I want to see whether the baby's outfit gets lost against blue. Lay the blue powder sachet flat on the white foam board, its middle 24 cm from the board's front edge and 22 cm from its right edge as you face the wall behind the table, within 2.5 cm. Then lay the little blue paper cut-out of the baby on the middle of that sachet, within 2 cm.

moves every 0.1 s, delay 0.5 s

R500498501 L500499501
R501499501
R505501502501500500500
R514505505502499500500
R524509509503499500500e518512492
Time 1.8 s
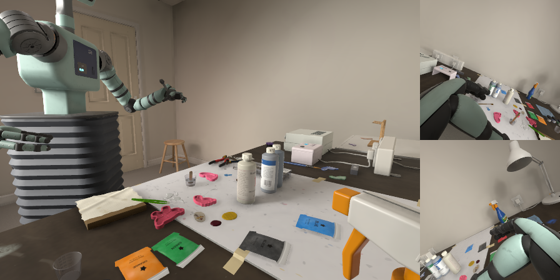C510 R413518359582519553555497417080t513490603i518589604m503590605e305481381 L454498518481535408402503522081t513510603i518411604m503411605e375507590

R534511513503498500500e525516490
R543513519504497501500e533519488 L500499500
R551515524504496502500e540519486
R558514530503494504500e548518485
R563511536502492506500e555515486
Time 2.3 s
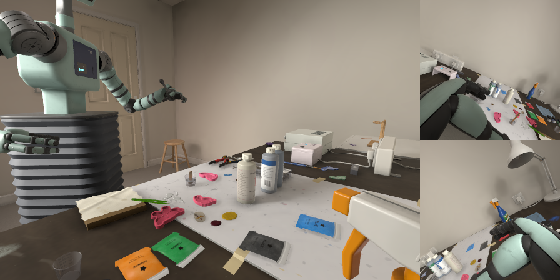C510 R418520360582517555556499417080t513490603i518589604m503590605e307483380 L454499518481535408402503522081t513510603i518411604m503411605e375507590

R565508541500491507500e561511487
R565504544497489508500
R563499546495486509500
R557495547493484509500
R548492541490484509500e567474489
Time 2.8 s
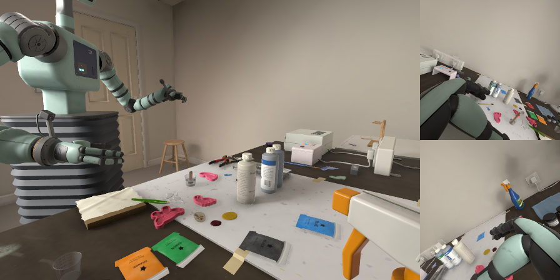C510 R445529374576516563562507422080t513490603i518589604m503590605e327493374 L454499518481535408402503522081t513510603i518411604m503411605e375507590

R540489528487485508500e561466491
R535485513485487508500e555458492
R531479496484491507500e547452494
R527473482484495506500e539451496
R523468472484498505500e529451497
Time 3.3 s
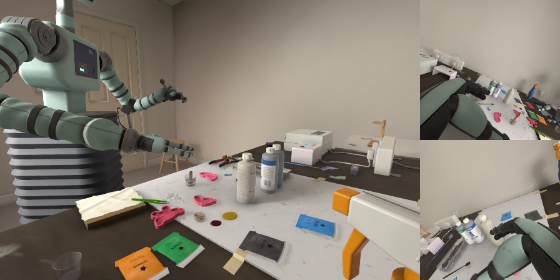C510 R479530399555531577579511439080t513490603i518589604m503590605e364493368 L455499518481535408402503522081t513510603i518411604m503411605e375507590

R519465465486500504500e521454498
R515461461488502502500e515456499
R511461461490504501500e507463499
R507463463492505501500e504468500
R503468468494504500500e501474500
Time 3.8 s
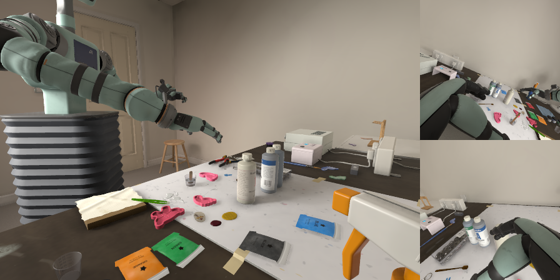C510 R497521399536559572587507451080t513490603i518589604m503590605e392470364 L455499518481535408402503522081t513510603i518411604m503411605e375507590

R501472474496503499500e500480500
R500480481497503500500
R499487489498502500500
R499494496
hold
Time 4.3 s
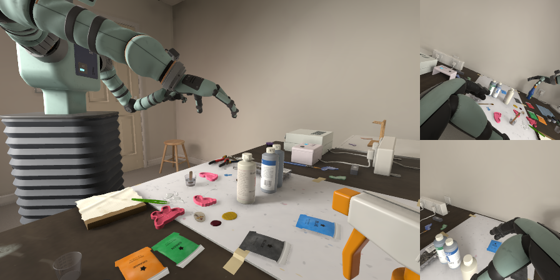C510 R504502377538572558584499446080t513490603i518589604m503590605e398448363 L455498518481535408402503522081t513510603i518411604m503411605e375507590

hold
R499498502
hold
hold
R499497501 L499501501
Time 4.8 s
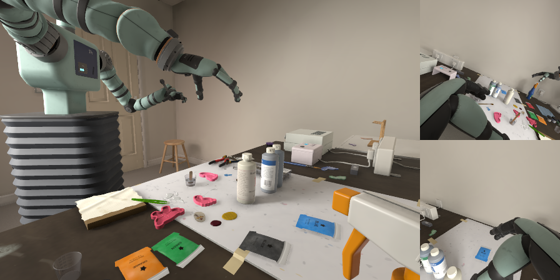C510 R504495369540574554582497443080t513490603i518589604m503590605e397441362 L455499518481535408402503522081t513510603i518411604m503411605e375507590

Re501500500 L499503501e502500505
L499504501e503501508
Re500503499 L499505501e503503507
Re499503499 L499506501e502504505
Re499504499 L499507500e502506504
Re499505499 L498509500e503508505
R498497501e499506499 L499511501e503510505
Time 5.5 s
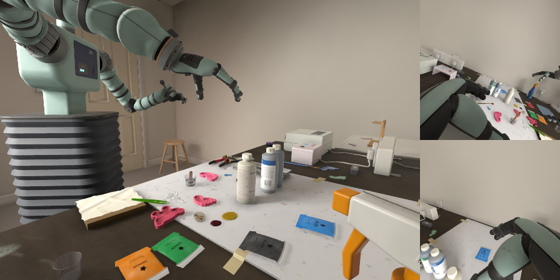C510 R504495370540574554582497443080t513490603i518589604m503590605e397441363 L455500518481535408402503522081t513510603i518411604m503411605e375507591

Re499507499 L499512501e503511505
R499496501e498508499 L499513501e503512505
Re499509499 L499514501e503514505
Re498510499 L499515501e503515505
Re498511499 L499516501e504515505
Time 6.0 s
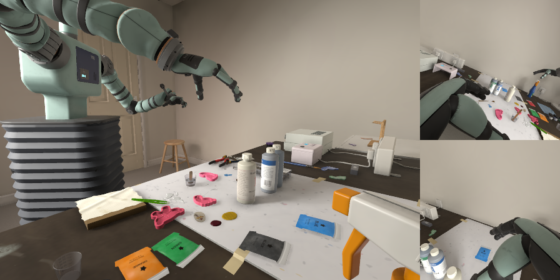C510 R504496370540574553582497443080t513490603i518589604m503590605e397443362 L454505518481535408402503522081t513510603i518411604m503411605e376510594

R499496501e498512499 L499517501e504516506
Re498513499 L499518500e504518506
Re498515499 L499519500e504519505
Re498515499 L499519501e504519505
Re499515499 L499519501e504519505
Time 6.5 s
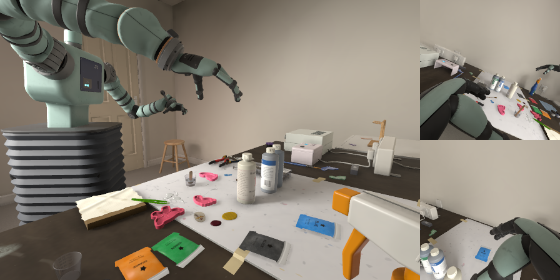C510 R504495370540574553582497443080t513490603i518589604m503590605e395447361 L455514518481535408402503522081t513510603i518411604m503411605e377517597

Re499516499 L499520501500500501500e504519505
Re500517499 L499521501e504519505
Re500517500 L499522500e504519505
Re501517500 L499521500e504519506
Re501519500 L499519501e504519506
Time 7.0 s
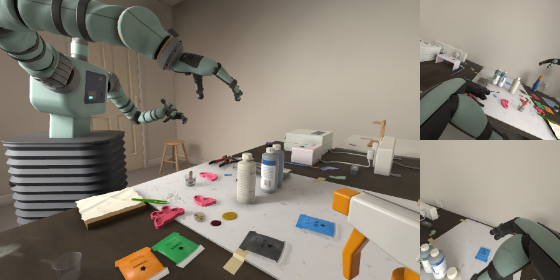C510 R504495370540574553582497443080t513490603i518589604m503590605e394454360 L455526518481535408402503522081t513510603i518411604m503411605e378527600

Re502520500 L499518501e505519506
Re503520500 L499519500e505519506
Re503520500 L499519500e505519506
Re504521501 L499518501e505518506
Re505522501 L499517501e506518506
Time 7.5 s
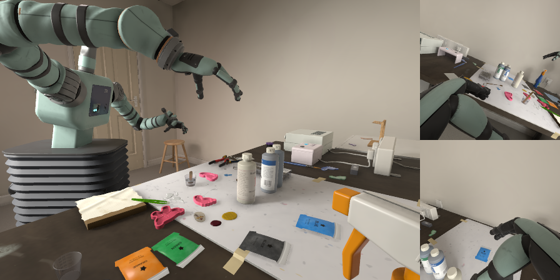C510 R504495370540574553582497443080t513490603i518589604m503590605e393463360 L455539518480535408402502522081t513510603i518411604m503411605e380537603

Re506522501 L499518500e506518507
Re507523501 L499518500e506518507
Re508524501 L499517501e507518507
Re509525501 L499517500e507518507
Re510526501 L499517500e508518507
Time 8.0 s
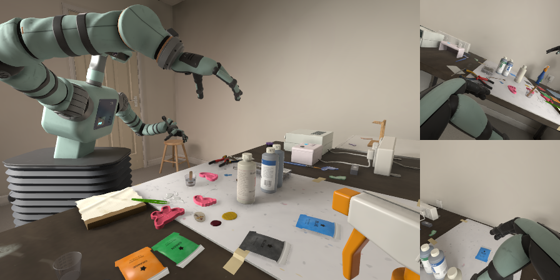C510 R504495370540574553582497443080t513490603i518589604m503590605e393474360 L455550518480535408402502522081t513510603i518411604m503411605e382547607

Re512527501 L499515500e508517508
R499499501e514527501 L499514500e509516508
Re514525501 L499513500e508514507
Re513521501 L499512500e506512506
Re512517501 L498511500e505510505
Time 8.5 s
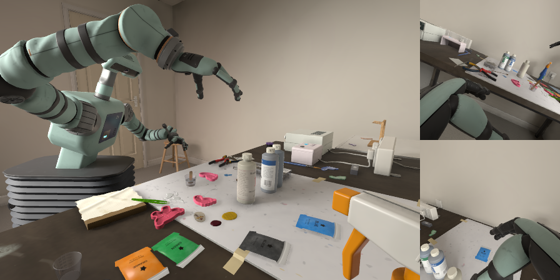C510 R504495370540574553582497443080t513490603i518589604m503590605e396487360 L455560518480535408402502522081t513510603i518411604m503411605e386557611

Re512516501 L498510501e505509504
R499500501e512515501 L499509501e505508504
R500500501e511513501 L499507500499500499500e505506503
R500500501e510510501 L499505500e505504503
Re508508501 L499504500e505502502
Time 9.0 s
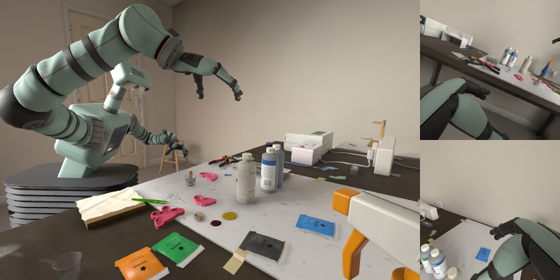C510 R504495370540574554582497443080t513490603i518589604m503590605e402501361 L455568518480535408402502522081t513510603i518411604m503411605e389564616

R499500500 L499503500e504501502
R500500500 Le504500501
L499500500500500500500
hold
R499499501
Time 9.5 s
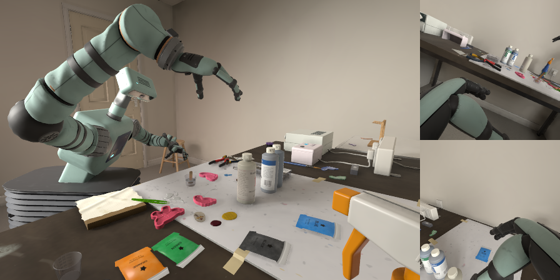C510 R504495370540574554582497443080t513490603i518589604m503590605e407508361 L455573518481535408402503522081t513510603i518411604m503411605e391567618

hold
hold
R501502501499499501500
R504504501497498502500
R508510500496497503500
R513516499496497504500t500502501i500498501m500497500
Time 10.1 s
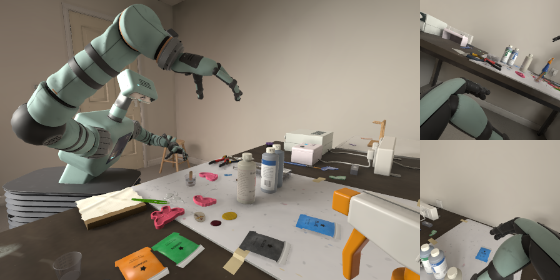C510 R504495370540574554582497443080t513490603i518589604m503590605e408509361 L455573518481535408402503522081t513510603i518411604m503411605e392566619

R519524499496497503500t500505501i500495501m500495500
R524530498497498502500t500507501i500493501m500493500
R527534498498499501500t500507500i500489500m500489500
R529536498t500505500i500495500m500494500
R529537498t500505500i500496500m500495500
R529537497t500502500i500499500m500499500
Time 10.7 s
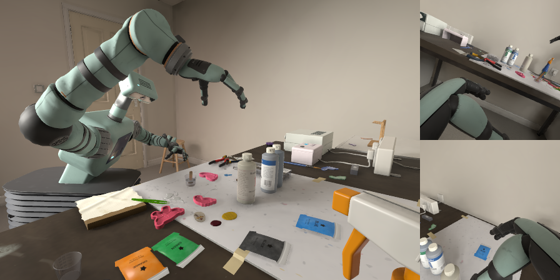C510 R508500370534579551584498447080t513490603i518589604m503589605e412510362 L455573518481535408402503522081t513510603i518411604m503411605e392566619

R528537497t500506501i500496500m500498500
R528538498t500503500i500499500m500498500e524512508
R527539499t500504500i500499500m500499500
R526538499t500507500i500496500m500497500
R524539498t500501500i500499500m500499500
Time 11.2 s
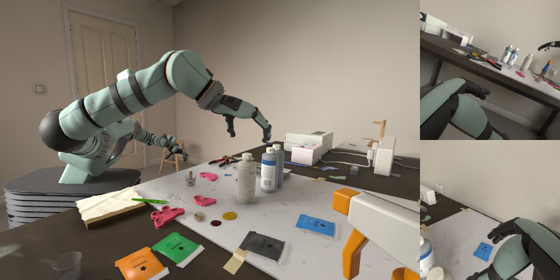C510 R523520368531581550586498449066t513499604i518578605m503578605e421514363 L455573518481535408402503522081t513510603i518411604m503411605e392566619

R521538498t500498500i500501500
R515533499i500502500
R509526500
R504516500
R501508501
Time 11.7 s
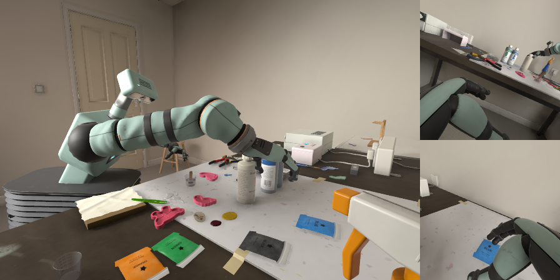C510 R539542367531581550586498449057t513506605i518574605m504576605e433522367 L455574518481535408402503522081t513510603i518411604m503411605e392566619

R499503500
hold
hold
hold
hold
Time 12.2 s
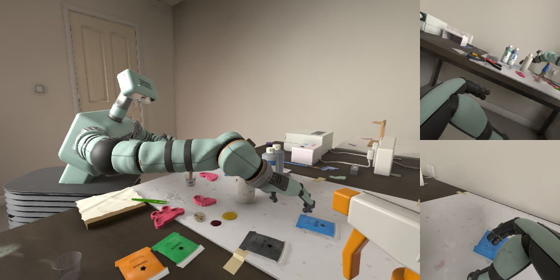C510 R547559366532581550586498449058t513504605i518575605m504575605e440530371 L455574518481535408402503522081t513510603i518411604m503411605e392566619

R498498501
R497496502
hold
hold
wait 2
R499501501
